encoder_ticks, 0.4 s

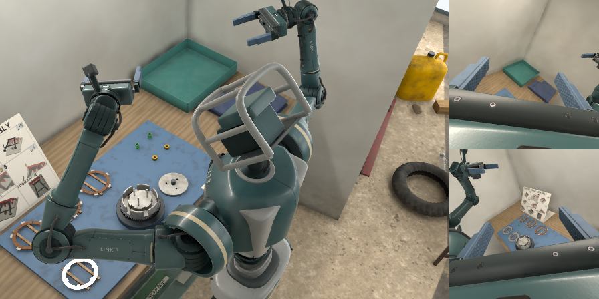R joints 34 74 36 102 -49 90 -11, 316 -371 1459, 56 80 -21, 82 -58 -3, 110. L joints 89 39 -35 115 -99 63 33, 437 52 1481, 57 -81 -14, -80 -58 14, 110. Torso joints 493. Base. Camera -285 737 2233, 34 -61 -72, -82 -56 9
2440,2893,2462,3207,1487,3071,1923,110,3059,2489,1652,3356,925,2770,2420,110,493,0,0,2048

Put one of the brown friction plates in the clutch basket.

2440,2891,2463,3207,1486,3072,1923,110,2996,2480,1623,3315,1100,2615,2175,110,493,0,0,2048
